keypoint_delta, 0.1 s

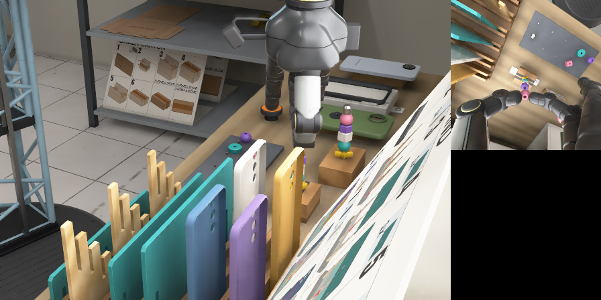R 99 416 836, -1 100 0, 0 0 100, 11, tips 0 -19 158, 30 106 170, 0 15 160, -30 110 169. Camera 531, 0 47 89, 100 0 0

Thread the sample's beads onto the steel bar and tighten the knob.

R500512500500500511500500489t500503499i500500500m500497499r500504497
